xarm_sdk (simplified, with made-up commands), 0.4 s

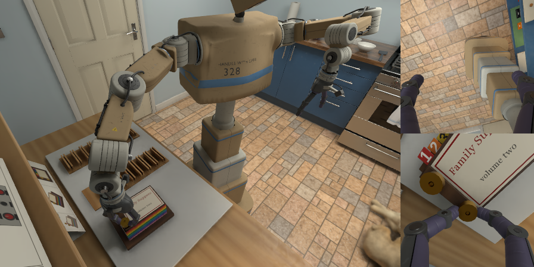R 379 -622 122, 0 -1 -100, 59 80 -1, 20, tips 0 -18 146, 0 19 146. L 321 218 266, -3 -1 -100, 0 -100 1, 126, tips 0 72 146, 0 -71 147. Base. Camera 759 -580 786, -65 37 -67, 47 88 4
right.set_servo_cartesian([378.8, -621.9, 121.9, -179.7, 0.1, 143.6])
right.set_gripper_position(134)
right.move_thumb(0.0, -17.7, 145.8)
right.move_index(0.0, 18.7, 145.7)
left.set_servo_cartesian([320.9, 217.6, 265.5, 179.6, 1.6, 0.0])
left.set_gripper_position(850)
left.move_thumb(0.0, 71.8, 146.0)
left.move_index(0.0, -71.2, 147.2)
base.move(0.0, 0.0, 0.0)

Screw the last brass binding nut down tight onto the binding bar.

right.set_servo_cartesian([379.2, -621.8, 122.0, -179.7, 0.0, 145.6])
right.set_gripper_position(34)
right.move_thumb(0.0, 1.4, 137.8)
right.move_index(0.0, -5.7, 134.6)
left.set_servo_cartesian([321.6, 217.8, 265.6, 179.6, 1.6, 0.0])
left.move_thumb(0.0, 72.1, 146.0)
left.move_index(0.0, -71.1, 147.2)
